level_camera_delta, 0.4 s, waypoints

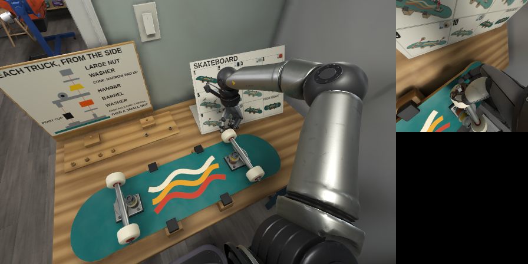R 104 530 422, -33 79 -52, 78 54 32, 15, tips 13 21 105, 12 59 105, 5 37 60, -9 34 54. Base. Head -25 52. Camera 635, 0 79 62, 100 0 0

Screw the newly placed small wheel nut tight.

R504502502461501593499t500500500i500500500m500500502r501500501 B500500500
